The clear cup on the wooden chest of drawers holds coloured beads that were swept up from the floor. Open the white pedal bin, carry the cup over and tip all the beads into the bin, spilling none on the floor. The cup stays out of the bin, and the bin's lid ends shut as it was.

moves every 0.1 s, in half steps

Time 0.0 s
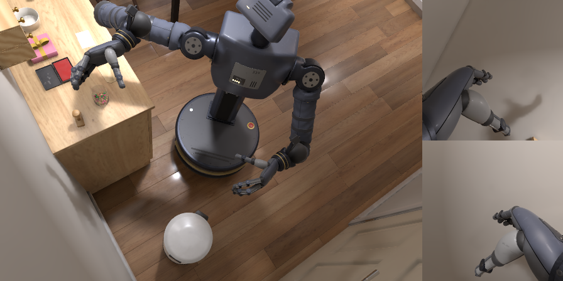C566 R453693367508514401401495491096t515488623i521606624m504606625r487607622l472604602e440740467 L558744326402518510515524596096t515512623i521394624m504394625r487393622l472396602e643809374

hold
R500496500e500496500 L500496500
R500484500e500484500 L500484500e500484500
R500468500e500470500 L500470500e500470500
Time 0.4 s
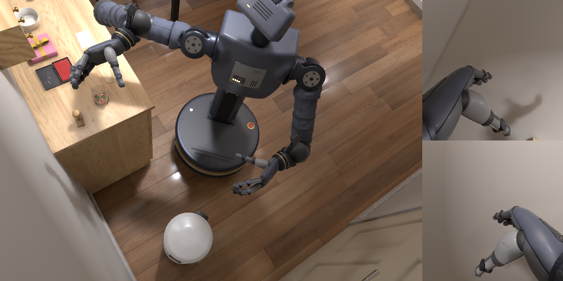C566 R453690367508514401401495491096t515488623i521606624m504606625r487607622l472604602e440738467 L557741326402518510515524596096t515512623i521394624m504394625r487393622l472396602e642807374

R502456502e503450508 L502458500e500460498
R502448500e508430521 L502448500e497452492
R500450500e505442512 L500450502e497454494
R500460500e500460498 L500458502e500460500
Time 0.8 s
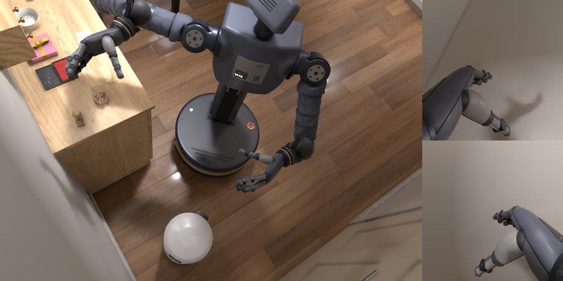C566 R453680367508514401401495491096t515488623i521606624m504606625r487607622l472604602e441726470 L558731326402518510515524596096t515512623i521394624m504394625r487393622l472396602e642798372

R500460500e500460500 L500462500e500460500
R500460500e500460502 L500460498e500460500
R502460502e500462500 L500460500e500460500
R502460502e500464498 L500462502e500462502
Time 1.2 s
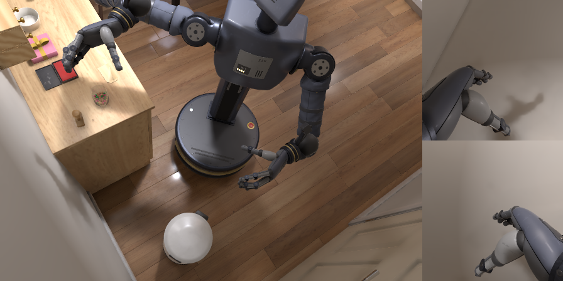C566 R453672367508514401401495491096t515488623i521606624m504606625r487607622l472604602e441717470 L558723326402518510515524596096t515512623i521394624m504394625r487393622l472396602e642789372

R500462500e500462498 L500462500e500462502
R500464498e497470494 L500464500e500462504
R500474500e491492477 L500472500e503468510
R500488500e494504481
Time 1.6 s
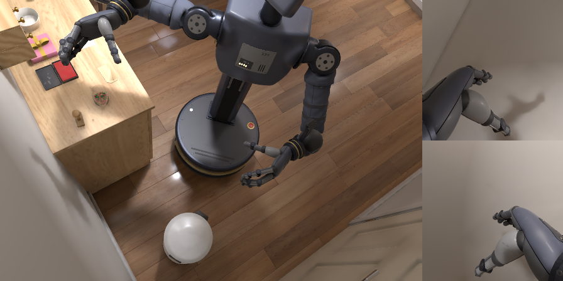C566 R453664367508514401401495491096t515488623i521606624m504606625r487607622l472604602e441711468 L558715326402518510515524596096t515512623i521394624m504394625r487393622l472396602e642781373

hold
hold
hold
hold
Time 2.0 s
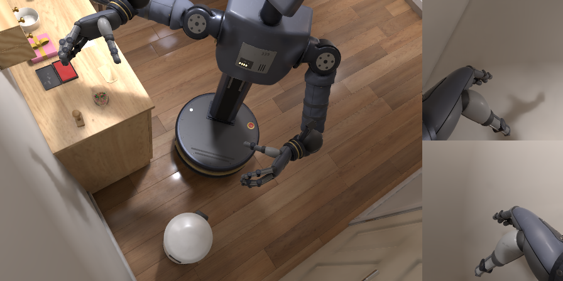C566 R453665367508514401401495491096t515488623i521606624m504606625r487607622l472604602e440712467 L558715326402518510515524596096t515512623i521394624m504394625r487393622l472396602e643780374

hold
Lt514491502i501494498m500497500
Lt545465498i502482491m500486497r499494498l499499499
Lt559435481i504473484m500477494r498484493l497496498
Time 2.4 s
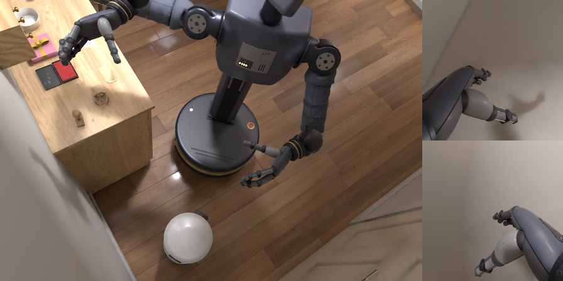C566 R453664367508514401401495491096t515488623i521606624m504606625r487607622l472604602e440712467 L558715326402518510515524596093t548491624i522383619m504384624r487389620l472396603e642780374

Lt540415461i504470477m500466485r496470483l493489492
Lt500420454i503481484m500472484l490481483
Lt478448470m501480484r497481485l492487488
Lt482477487i501499498m501492492r499491491
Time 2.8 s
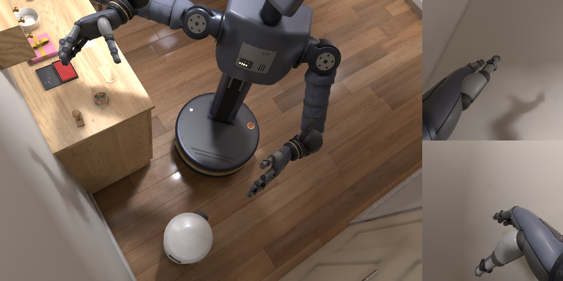C566 R453664367508514401401495491096t515488623i521606624m504606625r487607622l472604602e440712467 L558715326402518510515524596031t563401576i526359600m504350605r483359601l462380589e642780374

Lt490495499i501502501m500503503l498500499
Lt495506509i502511510m500542522r501521515l500506505
Lt490513515i502521516m500593507r504575518l505541517
Lt482518515i502525517m501599460r507602481l514575498
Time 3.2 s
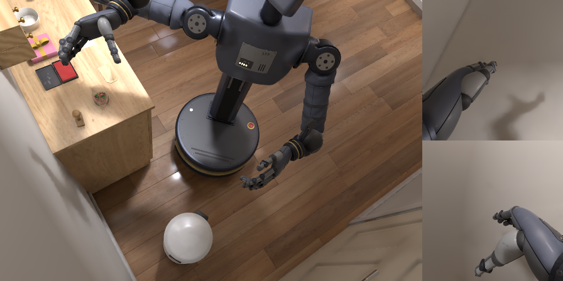C566 R453664367508514401401495491096t515488623i521606624m504606625r487607622l472604602e440712467 L558715326402518510515524596005t554405585i528370610m504400626r484388618l463393599e642780374

Lt479515509m501560439r506575444l516571462
Lt485509505i500509504r503529448l504538453
Lt493505500i500505502l506506468
Lt498503500m500500496r500500494
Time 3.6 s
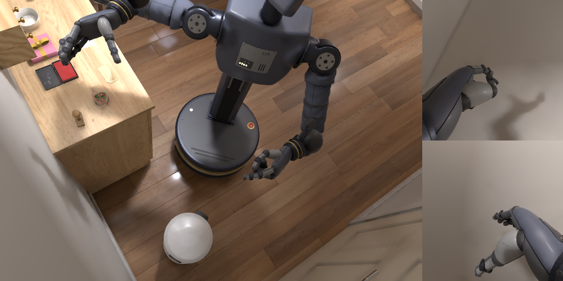C566 R453664367508514401401495491096t515488623i521606624m504606625r487607622l472604602e440712467 L558715326402518510515524596000t533420594i529389621m505460565r490463563l477463557e642780374

R500502500t500503501i500497501m500497500r500497500l500498501 Lm500500498r500499495l501499496
R492518499502500500500t500505501i500495501m500495500r500495500l500497502 L502506500
R485538496504498500500m500495500r500495500 L504514500500502498500l500500499
R475566489506498499500m500499500r500496500l500497501 L506524499500502496500
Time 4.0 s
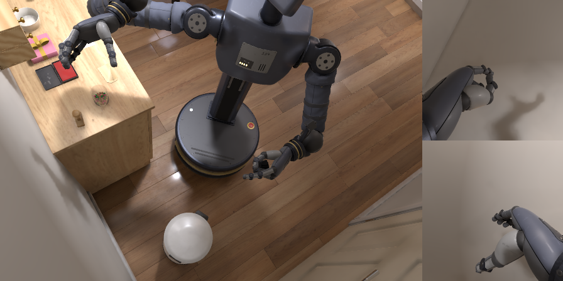C566 R451670366509516402401495490093t515493624i521600625m504601625r488601622l472601604e439723458 L558717326402519511516524596000t533421594i529390621m505460564r490462559l478462554e643781375

R462588486508498501500t500506501i500497500m500499500l500498501 L508530499500502496500
R459596490510498501500t500501500i500499500m500498500l501500500 L510532503498502496500
R461596494510500499500l501498501 L511532505498502496500
R461596496508500499500l500499501e543596505 L511534505498502496500
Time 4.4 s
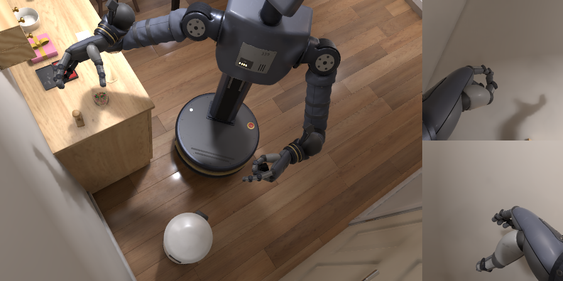C566 R442691364511523403401496488090t515495624i521599625m504600625r488600622l473599605e445751448 L560725327403522512518524595000t533421594i529390621m505460564r490462559l478462554e648783379

R462598498508498501500e548588517 L510534501500502496500
R464598506510498501500e551582525 L510534501500504496500
R469596515510500499500e554576530 L510534501498504496500
R475594529510500499500 L510534503498502496500
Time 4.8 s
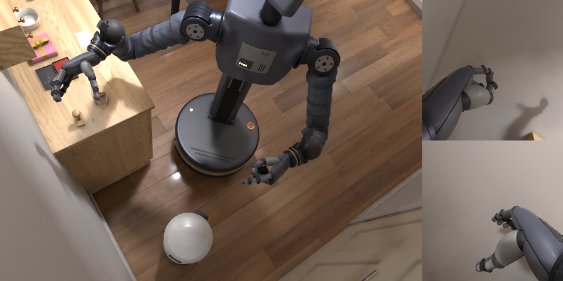C566 R435713366512529405401497487090t515494624i521599625m504600625r488600622l472598606e457770453 L562733327404525514520525595000t533421594i529390621m505460564r490462559l478462554e652785383

R478592539508500499500 L510532503500502496500
R483588548508500501500 L510532503500502496500
R486584554508500501500 L510534503500502496500
R488582560508500499500 L510536503498502496500
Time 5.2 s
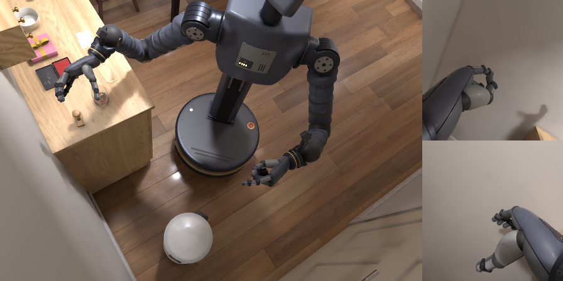C566 R431732377512535407401497486090t515494624i521599625m504600625r488600622l472598606e472783463 L565740327405528515523525594000t533421594i529390621m505460564r490462559l478462554e656786387

R491580565508500499500 L510534501498502496500
R496576571506500499500 L510534501500502496500
R496572573506500499500 L508534503500504496500
R498570575506500499500 L510534503500504496500
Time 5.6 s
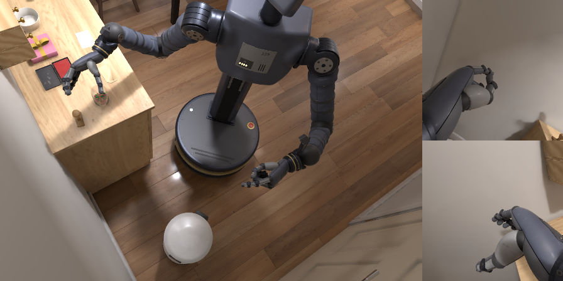C566 R430749393512539409401498486090t515494624i521599625m504600625r488600622l472598606e489790475 L567748328406531517525525593000t533421594i529390621m505460564r490462559l478462554e660787392

R498568577506500499500 L510534501500502496500
R501566580506500499500 L510534501498502496500
R501564580506500501500 L508534503498502496500
R501566580506500501500 L508534503500502496500
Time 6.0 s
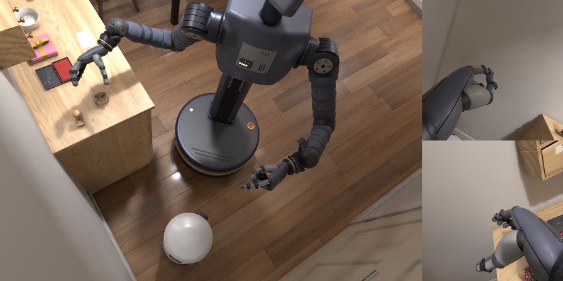C566 R430764411512543411401498486090t515494624i521599625m504600625r488600622l472598606e505791486 L569755328408534518528525593000t533421594i529390621m505460564r490462559l478462554e663787395

R501566580506500499500 L510534501500502496500
R501566580506500499500 L510534501499502494500
R503566580506500499500 L510532501498502496500
R501564580506500499500 L508534503498502496500
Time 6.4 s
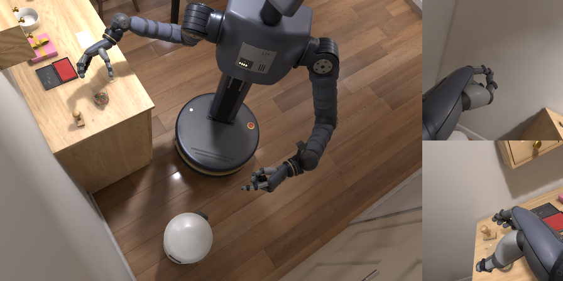C566 R430777427512546412401499486090t515494624i521599625m504600625r488600622l472598606e518789493 L571762329409537519530525592000t533421594i529390621m505460564r490462559l478462554e666787398

R500564578506500499500 L508534503500502496500
R501554564506500499500 L508528501500502496500
R501538546 L506520499
R501520524502500500500 L502510500500502498500
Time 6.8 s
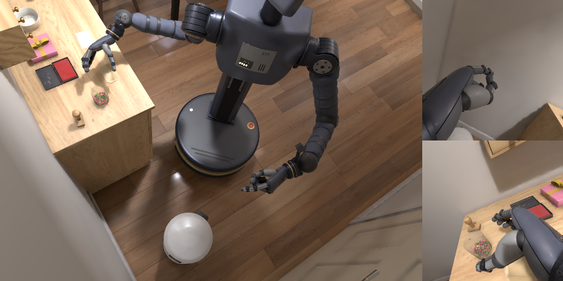C566 R430789442512549414401500487090t515494624i521599625m504600625r488600622l472598606e525787496 L573769329410539520531525592000t533421594i529390621m505460564r490462559l478462554e667787401

R501506508
L500500500
hold
R500502498t500501500r500499500 L502502500
R497510486i500499500m500499500 L504514502500500498500
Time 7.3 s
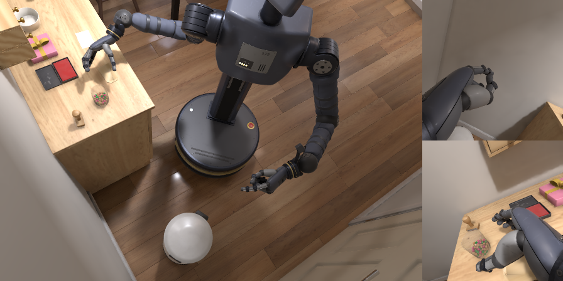C566 R430790442512550414401500487090t515495624i521599625m504600625r488599622l472598606e525787496 L573769329411540521532525591000t533421594i529390621m505460564r490462559l478462554e668787401

R493522471t500502500i500497500m500497500r500498500l500499500 L508530501498502496500
R491532455t500505501m500499500 L512548503497502494500
R490536447t500503500i500498500m500498500r500498500 L519564504497504494500
R494536446t500504500i500498500r500498500 L521572504497504492500
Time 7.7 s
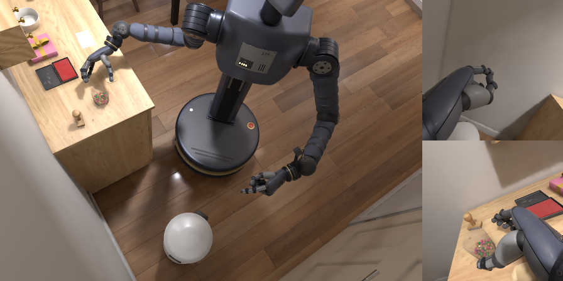C566 R428797432512550414401500486083t515499625i521596625m504597625r488597622l473594607e523790491 L576781330413544522535525590000t533421594i529390621m505460564r490462559l478462554e669788404

R499532450502502500500t500501500i500498500m500498500r500498500l499502499 L521572504497504492500
R503528455t500502500i500498500r500498500 L521572504497506490500
R506524459t500507501i500496501m500497500r500494500l499498501 L519570504497506490500
R505520467t500504500i500495500m500495500r500495500l500494501 L515558504497504492500
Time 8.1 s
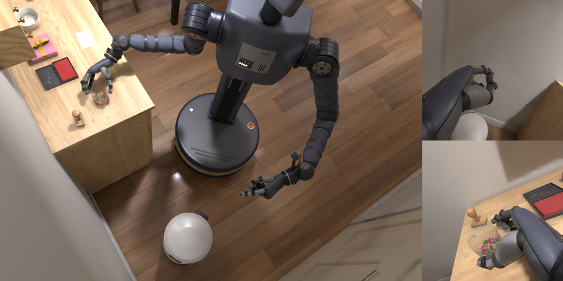C566 R429803422511550414401500487075t515504625i521592626m504595625r488592622l473591609e524793486 L580797331417550524540525588000t533421594i529390621m505460564r490462559l478462554e670789408

R504514477t500503500m500495500r500495500l500494501 L510542503
R503506490m500495500r500495500l500495500 L506522501500502498500
R500502498t500502500i500496500m500495500r500495500l500495500
Rt500502500i500495500m500495500r500495500l500495500
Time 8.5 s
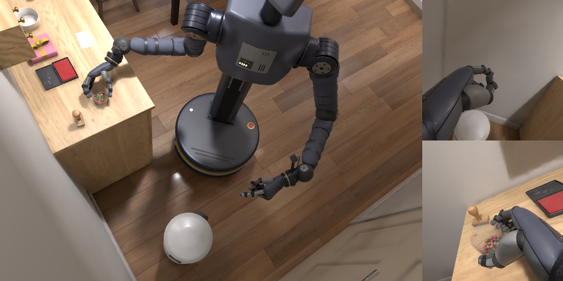C566 R429804420511550414401500487068t515505625i521588625m504589625r488587622l473584609e524794484 L582801331418551525542525588000t533421594i529390621m505460564r490462559l478462554e669789410

Rt500502500i500495500m500495500r500495500l500495500
Rt500503500i500496500m500495500r500495500l500495500
Ri500495500m500495500r500495500l500495500
Rt500503500i500495500m500495500r500495500l500495500
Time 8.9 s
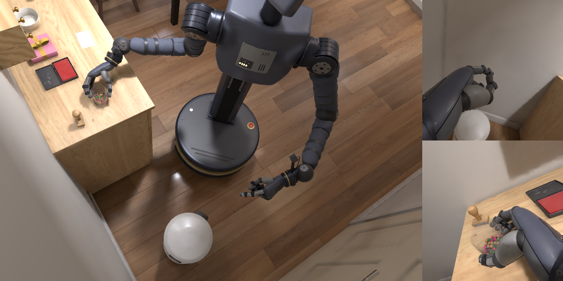C566 R429804420511550414401500487060t515507625i521582626m504582625r488580622l473576609e524794484 L582801331418551525542524588000t533421594i529390621m505460564r490462559l478462554e669789409

Rt500499500i501500500m499500500l500499500
Rt500507500i500498500m500500499l500504500
Rt500515499i500495499m500498499r500499500e497488525
Rt500518498i499492499m500496499r500498500e488472558
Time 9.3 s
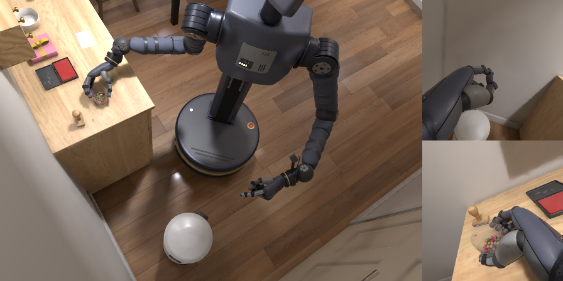C566 R429804420511550414401500487058t516509625i521581625m504582625r488579622l473579609e524793486 L582801331418551525542524588000t533421594i529390621m505460564r490462559l478462554e669789409

Rr500497499e480460575
Rt500517498i500489499m500493499l500497500e476454575
R500500500e471450569
Ri500489499e467446566
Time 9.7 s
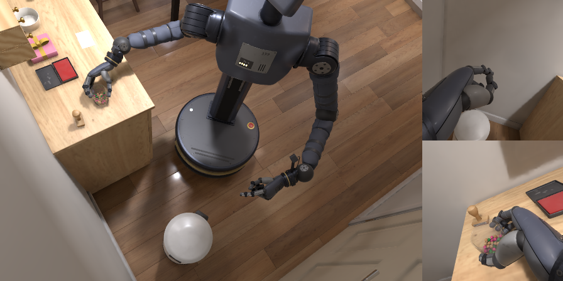C566 R429804420511550414401500487057t516509624i521580625m504581625r487579621l473577609e518783502 L582801331418551525542525588000t533421594i529390621m505460564r490462559l478462554e669789409

R500500500500500502500e462442560
Re460440555
R500494500e464448542 L502504500
R502484500498498500500e478468524 L504512500500500498500
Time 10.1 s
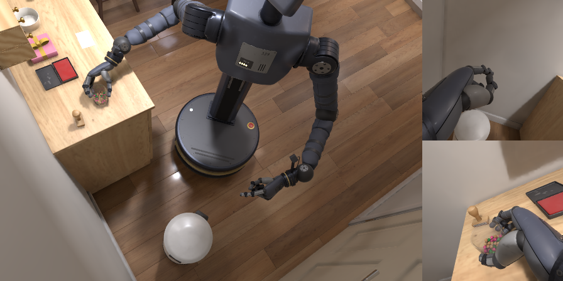C566 R429803420511551414401500487057t516509624i521580625m504581625r487579621l473576609e510771513 L582801331418551525542524587000t533421594i529390621m505460564r490462559l478462554e669789410

R505466493e499492508 L506522501500502496500
R508444485500502500500e513514491 L510534503500502496500
R518440464500504500500e516528478 L512540503498502496500
R533456434500506500500e518548458 L512542503497502494500
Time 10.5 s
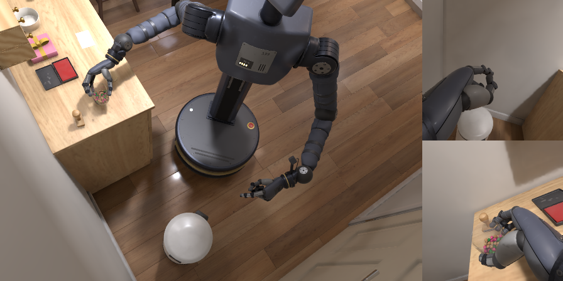C566 R432792414510550414401499488057t516509624i521580625m504581625r487579621l473576609e512772512 L584809332420554526544524587000t533421594i529390621m505460564r490462559l478462554e669790411

R543470413500508500500t499518498e527574429 L510542501499504494500
R544476407500510500500e532582406 L510542501499504494500
R544478405500512500500e521566411 L512540501499502494500
R546478407500510500500e502546425 L512540503498502496500
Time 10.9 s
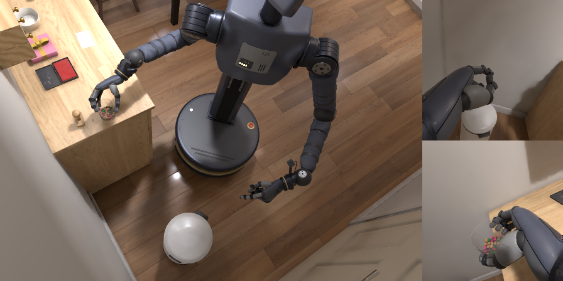C566 R442787393503550413400500496057t515509624i521580625m504581625r487579621l473576609e517788494 L587818332423558527547523585000t533421594i529390621m505460564r490462559l478462554e668790411

R546478408500510500500e491536433 L511540505498504496500
R546480408500510500500e485532431 L511542505499504494500
R550482408500510500500e484528429 L512542503499502494500
R557488409500512500500e488524429 L512542501497502494500
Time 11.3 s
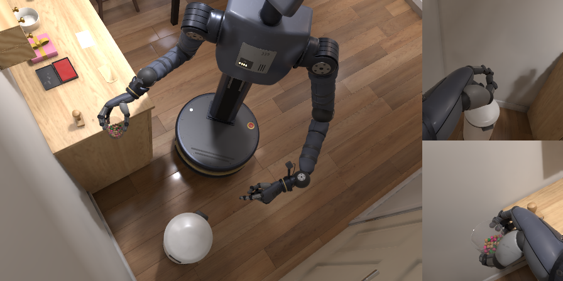C566 R453783373497550413400500504057t515509624i521580625m504581625r487579621l473576609e515795479 L589827333426561528550522584000t533421594i529390621m505460564r490462559l478462554e666791411

R563496415500512502500e495520432 L510536501
R570506422500514502500e501516437 L508528501500502496500
R575514430500514500500e504512443 L506518501
R582524437500514500500e505508451 L502508502
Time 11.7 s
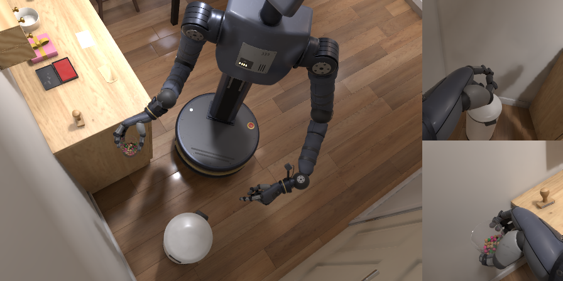C566 R468785356487550414401500515057t515509624i521580625m504581625r487579621l473576609e515799465 L591833333427563529551521583000t533421594i529390621m505460564r490462559l478462554e665792411

R587534446500514500500e504506461
R588542458500514500500e498504466
R589548468500514500500e493502471
R588556478500514500500e491500471
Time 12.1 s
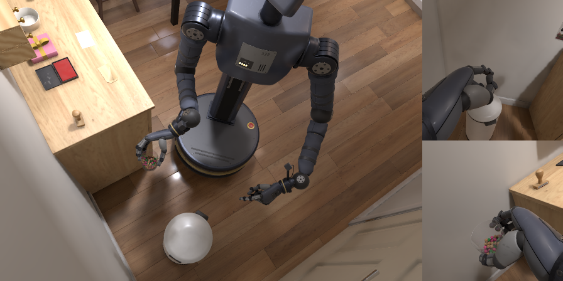C566 R487795348477550416403500526057t515509624i521580625m504581625r487579621l473576609e516800457 L591833333427563528551521583000t533421594i529390621m505460564r490462559l478462554e665792411

R589560486500512500500e489500469
R588562495500512498500e492502467
R584564499500512498500e519502472
R582566499500512500500e550502477
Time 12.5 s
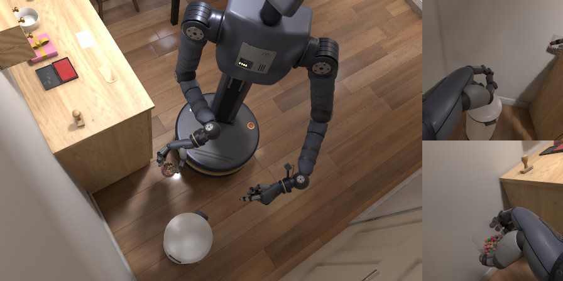C566 R506809347469550419407500536057t515509624i521580625m504581625r487579621l473576609e516800451 L591833333427563528551521583000t533421594i529390621m505460564r490462559l478462554e665792411

R586566499500512500500e564500477
R587566501500512498500e546498463
R587566501502512498500e524494447
R582568499502512498500e521490435
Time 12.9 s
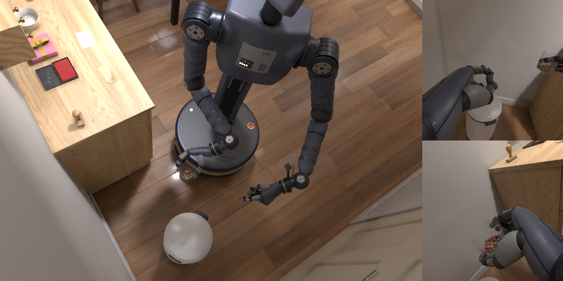C566 R525824347461550422411500545057t515509624i521580625m504581625r487579621l473576609e526800442 L591833333427563528551521583000t533421594i529390621m505460564r490462559l478462554e665792411

R572558500500510500500e526490439
R548538501500508500500
R522518502
R506506501502500498500
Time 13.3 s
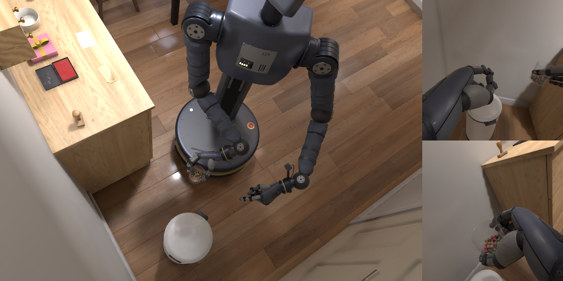C566 R533831347457549424413500549057t515509624i521580625m504581625r487579621l473576609e531798434 L591833333427563528551521583000t533421594i529390621m505460564r490462559l478462554e665792411

hold
hold
hold
R500502502
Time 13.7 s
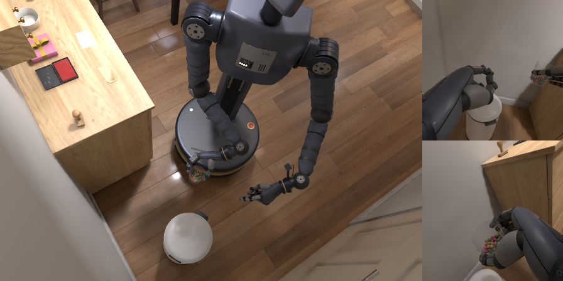C566 R533831347457550424413500549057t515509624i521580625m504581625r487579621l473576609e531798434 L591833333427563529551521583000t533421594i529390621m505460564r490462559l478462554e665792411

R500506502e508504503 L500504500
R500512500e508512503 L500512500e496514500
R500518500e504520500 L500518500e496522502
R500524500e500526498 L500526500e500528500
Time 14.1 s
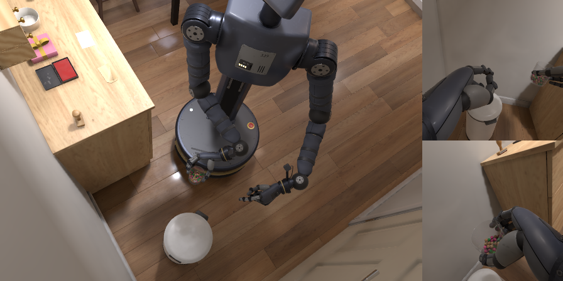C566 R533834347457550425413500549057t515509624i521580625m504581625r487579621l473576609e532801435 L591836333427563529551521583000t533421594i529390621m505460564r490462559l478462554e664794411

R500530500e502532498 L500530500e500532500
R500534500e502536498 L500536500e500538500
R500540500e502540498 L500542500e498540500
R500548500e502540498 L500548500e498542498
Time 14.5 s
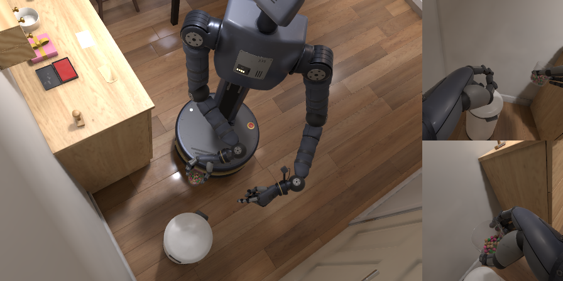C566 R533843347457550424413500549057t515509624i521580625m504581625r487579621l473576609e532808435 L591845333427563529551521583000t533421594i529390621m505460564r490462559l478462554e664802411

R500548500e504540498 L500548500e498542498
R500544500e502540498 L500544500e498542500
R500542500e502540500 L500542500e498542500
R498540500e502540500 L500540500e500540500
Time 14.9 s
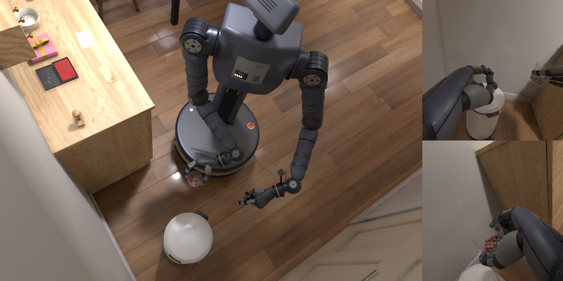C566 R533853347457550424413500549057t515509624i521580625m504581625r487579621l473576609e533817435 L591855333427563529551521583000t533421594i529390621m505460564r490462559l478462554e663811411

R500540500e502540500 L500538500e500540500
R500540500e502540500 L500540500e500540500
R500538502e500540498 L500538500e502540500
R500538502e500540498 L500538500e500540500
